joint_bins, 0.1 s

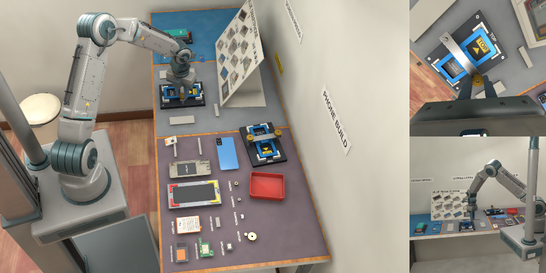R joints -58 44 -33 98 32 46 146, 498 312 69, 1 1 -100, 71 -71 0, 25. Torso joints 561. Base. Camera 183 -794 1238, 22 58 -78, 94 -35 0

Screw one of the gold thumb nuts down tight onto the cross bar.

128 128 128 128 128 128 128 36 128 128 128 128
